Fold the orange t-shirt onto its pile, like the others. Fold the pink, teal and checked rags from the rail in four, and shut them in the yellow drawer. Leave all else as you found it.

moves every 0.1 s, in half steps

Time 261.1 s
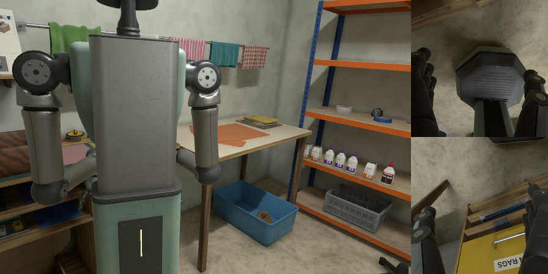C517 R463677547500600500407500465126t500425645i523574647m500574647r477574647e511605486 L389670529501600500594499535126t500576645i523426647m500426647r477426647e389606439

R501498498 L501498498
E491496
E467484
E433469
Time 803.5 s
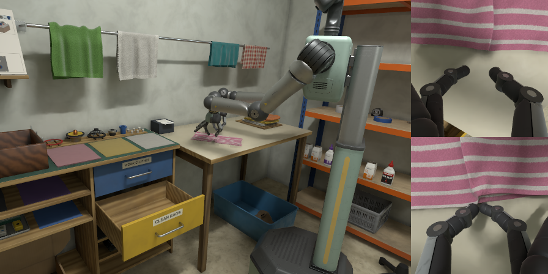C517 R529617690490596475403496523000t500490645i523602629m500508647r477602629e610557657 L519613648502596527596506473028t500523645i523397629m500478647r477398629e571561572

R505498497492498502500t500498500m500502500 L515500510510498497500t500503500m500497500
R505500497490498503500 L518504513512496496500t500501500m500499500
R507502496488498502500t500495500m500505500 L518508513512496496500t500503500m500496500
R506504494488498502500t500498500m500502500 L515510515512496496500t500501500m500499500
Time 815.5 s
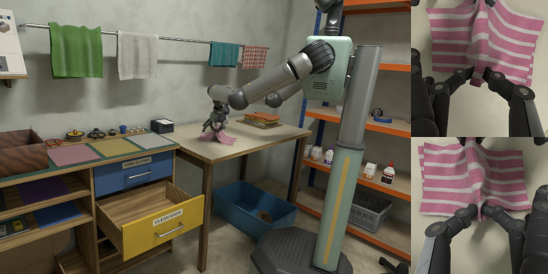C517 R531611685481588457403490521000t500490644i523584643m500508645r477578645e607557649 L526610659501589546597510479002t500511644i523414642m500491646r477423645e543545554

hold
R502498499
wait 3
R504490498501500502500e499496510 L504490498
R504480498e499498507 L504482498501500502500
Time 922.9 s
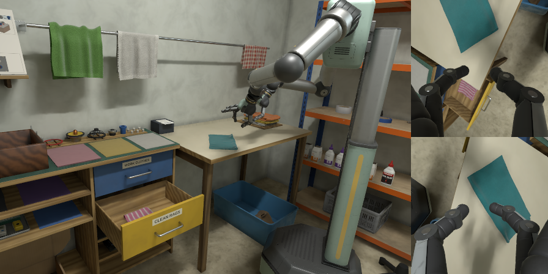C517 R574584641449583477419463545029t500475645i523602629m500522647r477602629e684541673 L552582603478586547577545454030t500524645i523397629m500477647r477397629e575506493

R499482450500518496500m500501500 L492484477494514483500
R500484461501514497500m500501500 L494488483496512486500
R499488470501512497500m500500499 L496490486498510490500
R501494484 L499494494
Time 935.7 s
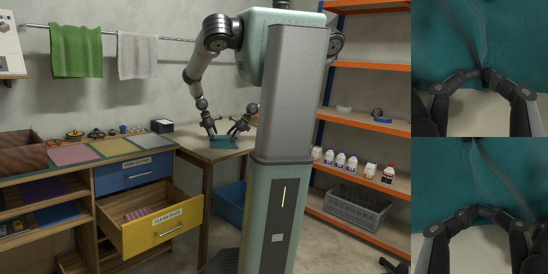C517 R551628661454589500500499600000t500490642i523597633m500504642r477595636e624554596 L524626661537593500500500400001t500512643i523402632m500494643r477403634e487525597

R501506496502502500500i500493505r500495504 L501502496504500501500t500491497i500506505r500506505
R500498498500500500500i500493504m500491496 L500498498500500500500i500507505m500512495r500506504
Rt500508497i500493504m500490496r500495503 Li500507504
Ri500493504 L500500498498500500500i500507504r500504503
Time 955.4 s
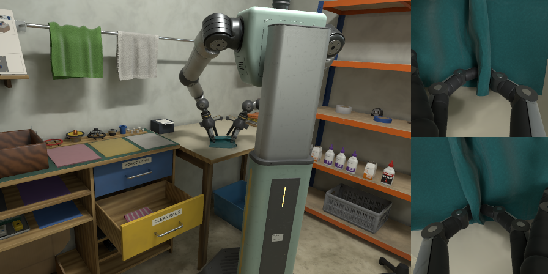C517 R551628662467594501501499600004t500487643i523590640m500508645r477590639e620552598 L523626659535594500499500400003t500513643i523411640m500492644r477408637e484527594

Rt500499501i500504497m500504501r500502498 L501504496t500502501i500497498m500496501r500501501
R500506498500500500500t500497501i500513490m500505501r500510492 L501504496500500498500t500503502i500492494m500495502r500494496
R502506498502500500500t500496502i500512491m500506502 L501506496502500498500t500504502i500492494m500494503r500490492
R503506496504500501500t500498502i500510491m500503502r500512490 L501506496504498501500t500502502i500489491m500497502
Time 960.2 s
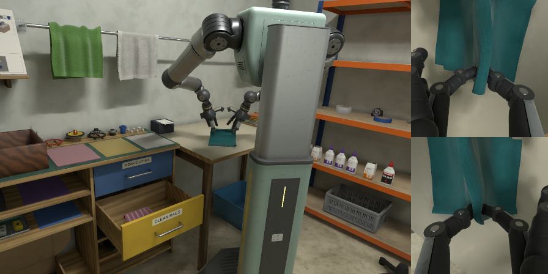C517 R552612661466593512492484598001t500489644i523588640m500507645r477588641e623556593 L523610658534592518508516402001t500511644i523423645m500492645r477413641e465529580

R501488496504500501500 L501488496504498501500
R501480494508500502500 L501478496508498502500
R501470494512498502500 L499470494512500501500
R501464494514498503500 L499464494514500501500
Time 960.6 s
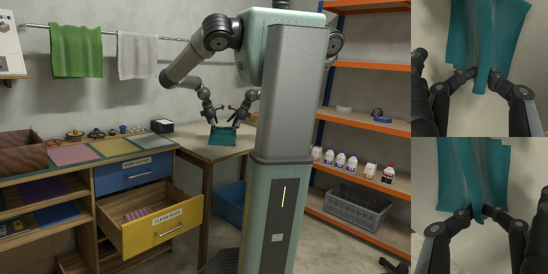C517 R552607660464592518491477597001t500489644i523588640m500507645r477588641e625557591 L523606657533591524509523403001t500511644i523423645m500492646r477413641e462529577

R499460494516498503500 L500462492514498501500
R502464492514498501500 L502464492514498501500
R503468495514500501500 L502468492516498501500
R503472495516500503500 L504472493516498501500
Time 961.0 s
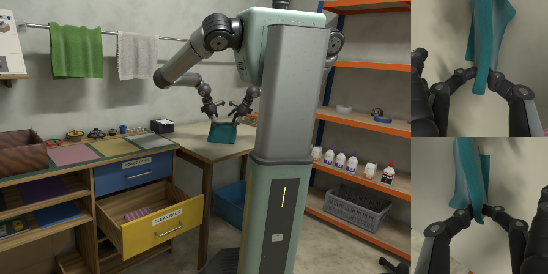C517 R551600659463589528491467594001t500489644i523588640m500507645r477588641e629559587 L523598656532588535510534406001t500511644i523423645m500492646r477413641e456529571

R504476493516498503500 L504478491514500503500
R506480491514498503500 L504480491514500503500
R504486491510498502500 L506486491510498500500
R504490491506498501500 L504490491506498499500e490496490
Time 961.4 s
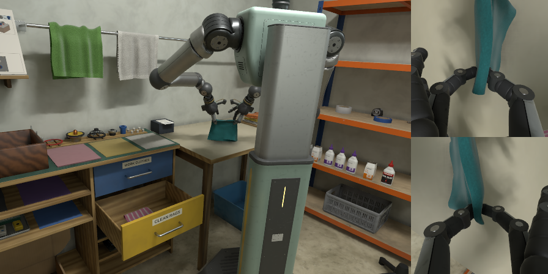C517 R552596657461585535490458590001t500489644i523588640m500507645r477588641e635560584 L524595654531585543511541410001t500511644i523423645m500492646r477413641e453529566

R506492489506498501500 L506492489506498501500
R508492489506498501500 L508492489
R511492488504498501500 L511492486504498501500
R511492486504498501500 L511492486504498499500
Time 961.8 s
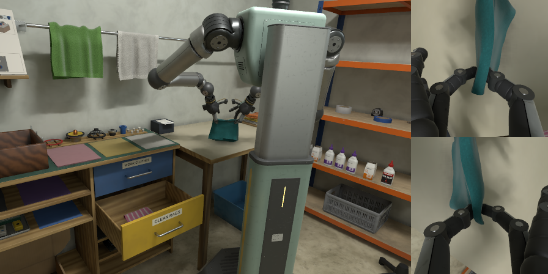C517 R553595655460584537489455589001t500489644i523588640m500507645r477588641e639560582 L525593652530584546512544411001t500511644i523423645m500492646r477413641e451529564

R513492484 L512494482504500499500
R515492485504498501500 L514494482506500501500
R516494483506498499500 L516492481506498501500
R516494481 L518492481504498501500
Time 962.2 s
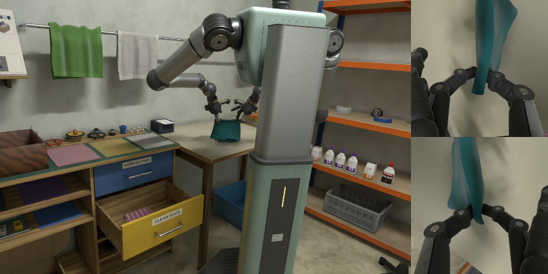C517 R556594652460582540488452587001t500489644i523588640m500507645r477588641e643561578 L528592649529582549512548413001t500511644i523423645m500492646r477413641e451530562

R520494482504500501500 L519494479504498501500
R520494482504498501500 L521494480504498501500
R521494480504498501500 L521496478504498501500
R523494478504498501500e537494487 L523496476504498501500
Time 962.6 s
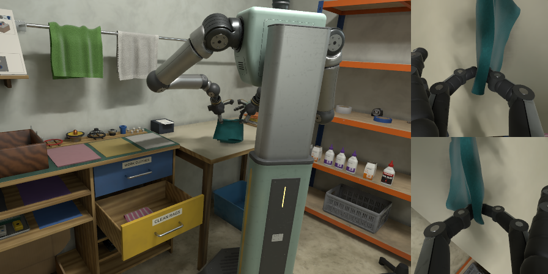C517 R561592648459581541487450586001t500489644i523588640m500507645r477588641e649561575 L532591645528581552514550414001t500511644i523423645m500492646r477413641e451532560

R525496477506498501500e542492486 L526496475504500499500
R525496477e537494481 L526494475506500499500
R526496475504498501500 L526496473506498501500
R526496475506498499500 L529496471504498501500
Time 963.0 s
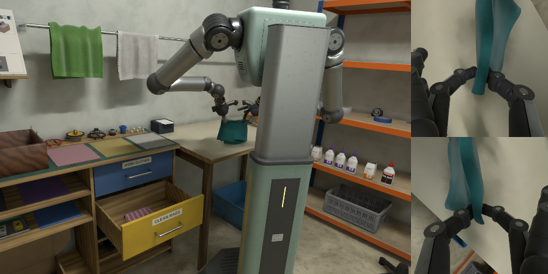C517 R566592643458579543486447584001t500489644i523588640m500507645r477588641e658559570 L538591639527579555514553417001t500510644i523423645m500492646r477413641e451534557

R528498473 L531496470504498501500
R530496472504498501500 L531496470504498501500
R530496472504498501500 L531496470504498501500
R533498470506498501500 L533498468504498499500e507510495
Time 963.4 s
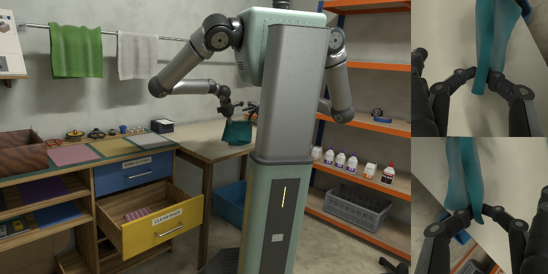C517 R572591638457578545485444582000t500489644i523588640m500507645r477588641e667556564 L544590633526578557515555418001t500510644i523423645m500492646r477413641e453537555

R533498470 L536498467506500499500
R533498468504498499500 L535496469506500501500
R535498469506498499500 L536498465506498501500
R535498469 L536498467
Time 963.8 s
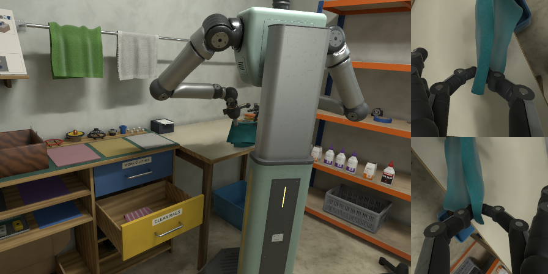C517 R579591632457577547484442580000t500489644i523588640m500507645r477588641e677551556 L551590627525576560516558420001t500510644i523423645m500492646r477413641e455540554

R533498468504500501500e545466469 L536498467504498499500
R530500472504500501500 L533498470
R525500477504498501500 L523500476504500501500
R518498483 L518498481504500501500
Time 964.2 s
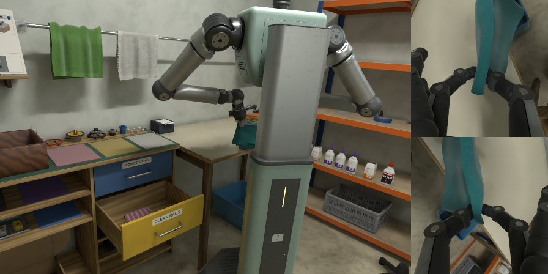C517 R586591626456575549484439578000t500489644i523588640m500507645r477588641e686544550 L558590620525574562516560422001t500510644i523423645m500492646r477413641e457540556

R508498489
hold
hold
hold
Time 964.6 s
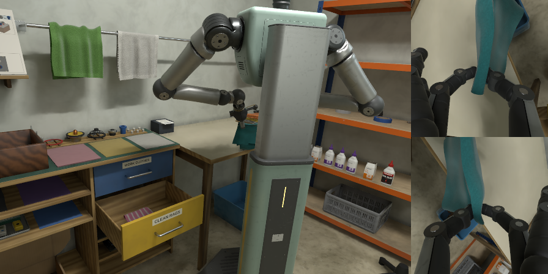C517 R587591625456575549484439578000t500489644i523588640m500507645r477588641e687543548 L559590620525574563516561422001t500510644i523423645m500492646r477413641e458540558

hold
L501500496
hold
B500503502
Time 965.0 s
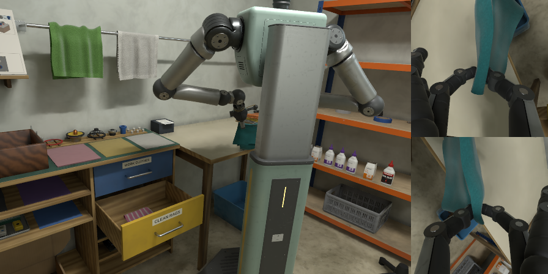C517 R587591625456575549484439578000t500489644i523588640m500507645r477588641e687543548 L559590620525574563516561422001t500510644i523423645m500492646r477413641e458540558

B499510508
B497520516
B495531524
B493541531
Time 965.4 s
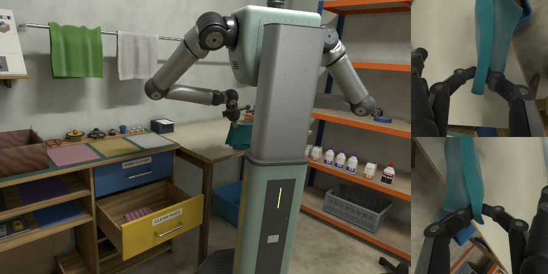C517 R576591623453575547481439577000t500489644i523588640m500507645r477588641e679543551 L548590617522574564520561423001t500510644i523423645m500492646r477413641e449539550

B492548538
B490555544
B489560548
B488563550
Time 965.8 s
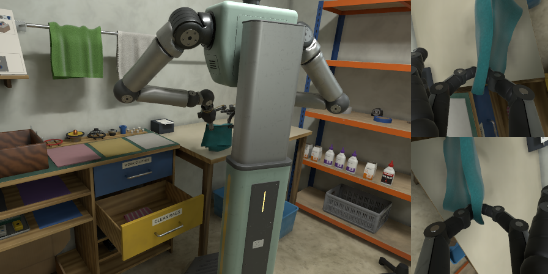C517 R536591611447575540470439574000t500489644i523588640m500507645r477588641e653543554 L509590601513574566531561427001t500510644i523423645m500492646r477413641e425539525

B488566553
B488567553
B488567553
B488564552
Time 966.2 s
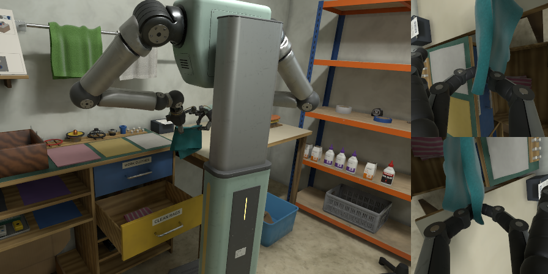C517 R499591595442575532459440569000t500489644i523588640m500507645r477588641e620543555 L475590581503574567541561432001t500510644i523423645m500492646r477413641e399540490

B489560548
B490555544
B491549539
L503498500 B493540532
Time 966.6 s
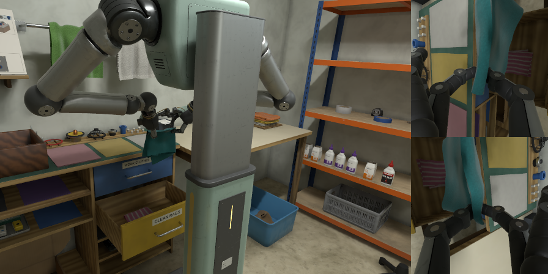C517 R465591571438575523450439562000t500489644i523588640m500507645r477588641e592543551 L442590554493574567551561439001t500510644i523423645m500492646r477413641e383540456

B495532525
B497522518
B498513511
hold
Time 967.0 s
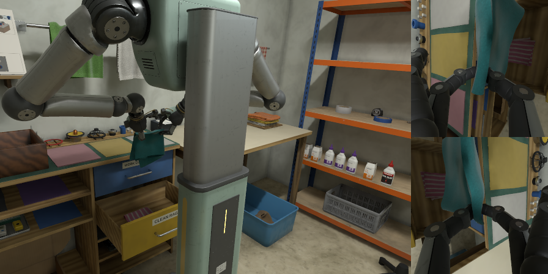C517 R454591563437575520447439559000t500489644i523588640m500507645r477588641e581543548 L433590545490574567553561441001t500510644i523423645m500492646r477413641e377540441

hold
hold
hold
hold
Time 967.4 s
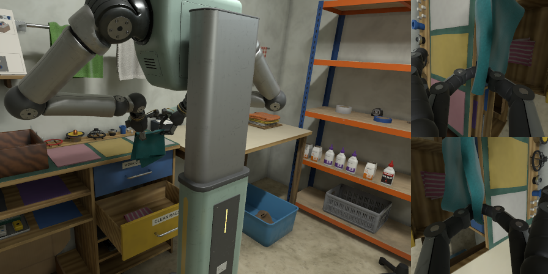C517 R455591564437575520447439559000t500489644i523588640m500507645r477588641e581543548 L434590546490574567553561441001t500510644i523423645m500492646r477413641e377540441

hold
hold
hold
hold
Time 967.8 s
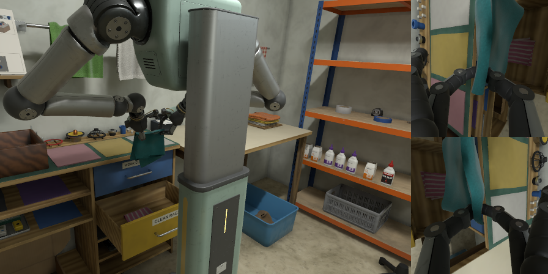C517 R455591564437575520447439559000t500489644i523588640m500507645r477588641e581543548 L434590545490574567553561441001t500510644i523423645m500492646r477413641e377540441

hold
hold
hold
hold
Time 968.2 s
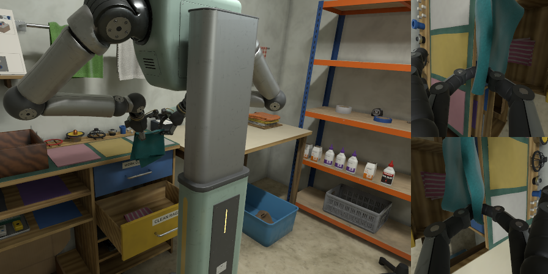C517 R455591564437575520447439559000t500489644i523588640m500507645r477588641e581543548 L434590545490574567553561441001t500510644i523423645m500492646r477413641e377540441

R501506499e499508501 L501506499e500508500
R501518499e499520501 L501518499e500520500
R500530497e499532501 L501530499e501532499
R500538497e499538499 L500538497e501538499
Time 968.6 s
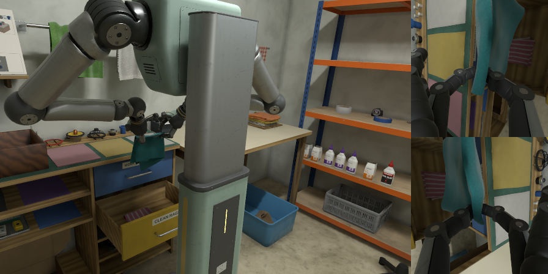C517 R455596564437575520447439559000t500489644i523588640m500507645r477588641e580547548 L434595545490574567553561441001t500510644i523423645m500492646r477413641e377543441

R501548499e500544494 L501548496e500540500
R501550499e500544494 L503550497e500542503
R500542497e499542499 L501544499e501542501
R500540497e500542500 L500540497e500542500
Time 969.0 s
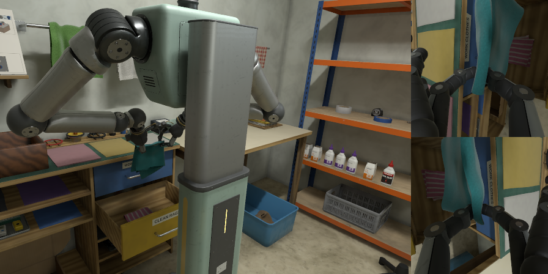C517 R455606564437575520447439559000t500489644i523588640m500507645r477588641e581556547 L434605545490574567553561441001t500510644i523423645m500492646r477413641e377552442

R500538497e500542500 L500538497e500540500
R501536499e499540501 L501536499e500540500
R501538499e499540501 L501540499e500542500
R501540499e499542501 L501540499e500542500
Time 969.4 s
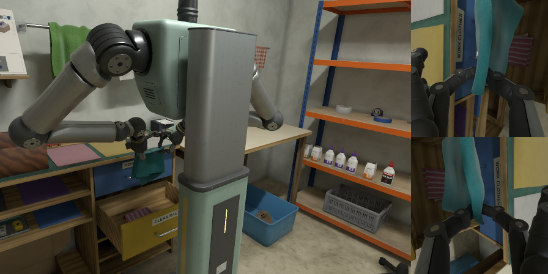C517 R455615564437575520447439559000t500489644i523588640m500507645r477588641e581565547 L434614545490574567553561441001t500510644i523423645m500492646r477413641e377561442

R500540497e499542501 L500540497e501542499
R500540497e499542501 L500540497e501542499
R501538499e499540501 L500538497e500540500
R501538499e500540500 L501538499e500540500
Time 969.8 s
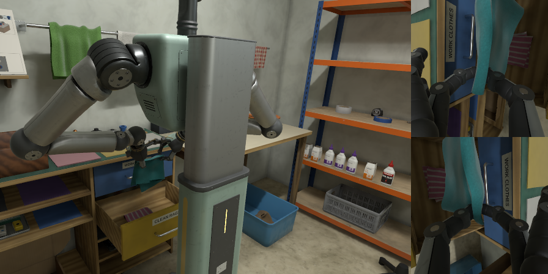C517 R455623564437575520447439559000t500489644i523588640m500507645r477588641e581574547 L434622545490574567553561441001t500510644i523423645m500492646r477413641e377570442

R501536499e500540500 L501538499e500540500
R500536497e499542501 L501536499e501542499
R500536497e499542501 L501536499e501542499
R501532499e499540504 L500532497e500542497
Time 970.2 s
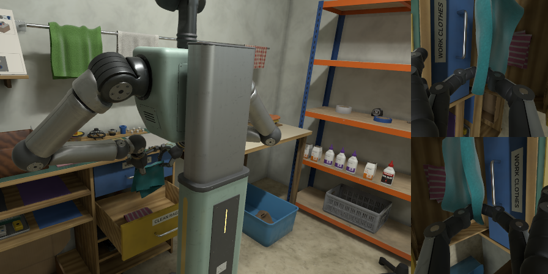C517 R455633564437575520447439559000t500489644i523588640m500507645r477588641e581583547 L434632545490574567553561441001t500510644i523423645m500492646r477413641e377579441

R501522499e499532507 L501522499e500536497
R501510499e497516506 L501510499
hold
hold
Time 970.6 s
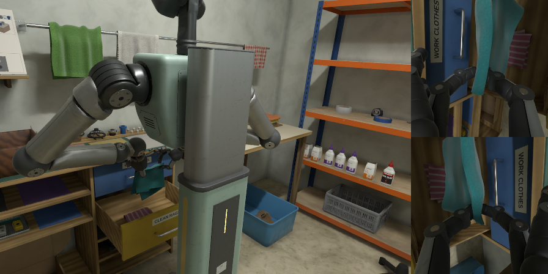C517 R455635564437575520447439559000t500489644i523588640m500507645r477588641e581587548 L434633545490574567553561441001t500510644i523423645m500492646r477413641e377584441

hold
hold
hold
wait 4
R500506497499500499500 L501506499499500499500
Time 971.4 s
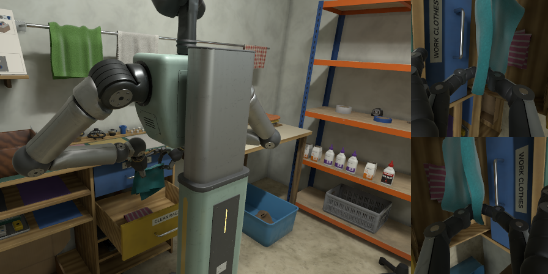C517 R455635564437575520447439559000t500489644i523588640m500507645r477588641e581587548 L434634545490574567553561441001t500510644i523423645m500492646r477413641e377584441

R500514497497500497500 L503514497497500497500
R501522499497500495500 L503520494495500493500
R503526497495502493500 L503526494495502493500
R501526496494502492500 L501530493494502492500
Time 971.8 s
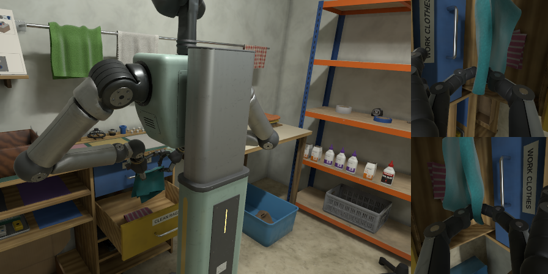C517 R455639563440578518445443561000t500489644i523588640m500507645r477588641e579588548 L434638545493576564555557439001t500510644i523423645m500492646r477413641e380586438

R503528494494500492500 L501528496494502492500
R503528497494500492500 L501528496494500492500
R503528497495502493500 L504526496495500493500
R503526497495502493500 L504526496495502493500e504504501
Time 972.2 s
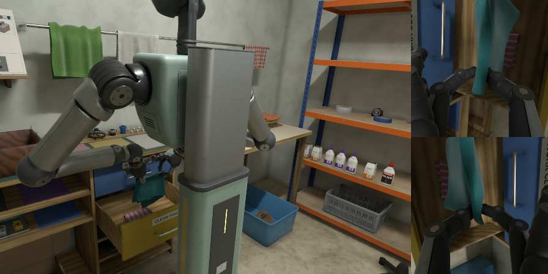C517 R456645563444581516443448564001t500489644i523588640m500507645r477588641e576591549 L434643544498579562558551437001t500510644i523423645m500492646r477413641e383589436

R504528496494500492500 L503528494495502493500e503502503
R503528497494500492500 L501528496494500492500
R501528496495502493500 L503528494494500492500
R503528494495502493500 L503528494494502492500
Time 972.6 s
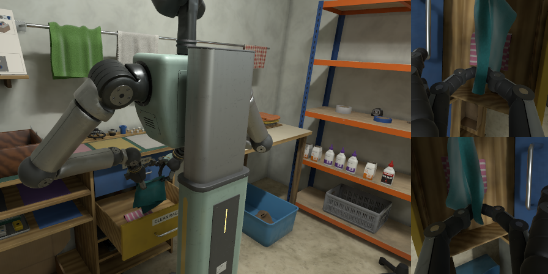C517 R456652562449585512440455567001t500489644i523588640m500507645r477588641e572593549 L435651543503582558560545434001t500510644i523423645m500492646r477413641e384590436

R504526496494500492500 L504526496495502493500
R503528497492500490500 L504528496494500492500
R503528497492502490500 L504528496492500490500
R504528496492502490500 L501528496492502490500
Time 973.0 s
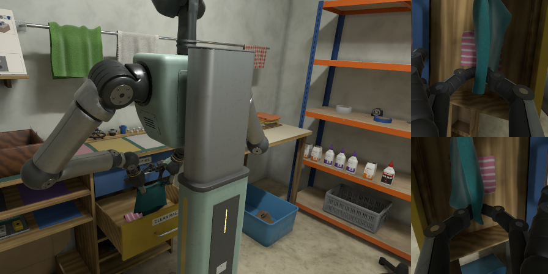C517 R457658562454588509439461569001t500489644i523588640m500507645r477588641e568595549 L436656543508584554562539432001t500511644i523423645m500492646r477413641e385591436

R504528496492500490500 L503528494492502490500
R503526494492500490500 L504526493492500490500
R504526493492500490500 L504526493491500489500
R504528496491500489500 L504528496491500489500
